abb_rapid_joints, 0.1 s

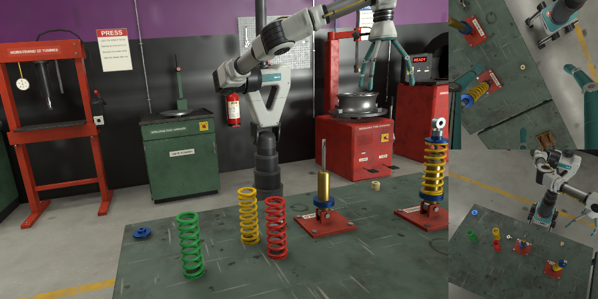R joints 115 -10 -82 49 -76 106 122, 521 214 386, 0 0 -100, -50 87 0, 175, tips 0 -96 200, 83 48 200, -83 48 200. Torso joints 304. Base. Camera 1388 -584 470, -94 24 -25, 27 96 -8
MoveAbsJ [115.4,-10.2,-82.4,48.6,-76.5,106.1,122.3], vmax, fine, tool0;
g_MoveTo 174.9;
Set_thumb [0.0,-96.2,199.6];
Set_index [83.2,48.0,199.6];
Set_middle [-83.2,48.0,199.6];
Set_torso [304.4];
Set_base [0.0,0.0,0.0];

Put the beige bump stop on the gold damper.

MoveAbsJ [115.1,-9.4,-84.9,50.6,-74.9,103.9,123.0], vmax, fine, tool0;
g_MoveTo 163.1;
Set_thumb [0.0,-85.2,199.6];
Set_index [74.2,43.0,199.6];
Set_middle [-74.2,43.0,199.6];
Set_base [0.0,-0.1,0.0];
